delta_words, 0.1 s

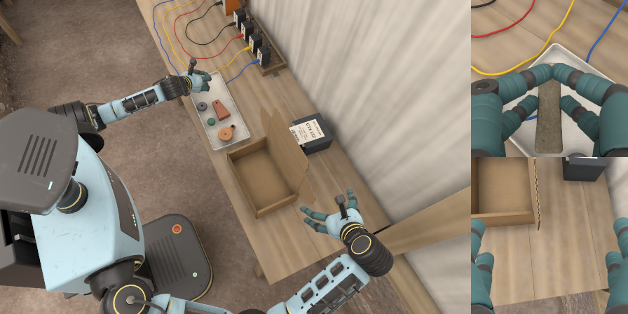R 239 853 235, -12 75 66, 94 -12 31, 112, tips 19 -66 131, 19 66 131, -19 66 131, -19 -66 131. L -142 1021 799, 36 63 68, 88 0 -47, 0, tips 19 9 127, 19 -4 125, -19 -18 130, -19 18 130. Base. Camera 1101, -1 91 41, 100 1 0

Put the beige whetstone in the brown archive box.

R right 0m500500500 L right 3 up 12 near 5 tipaway 0 open 15t500508503i500489504m500503499r500497499 B500500500
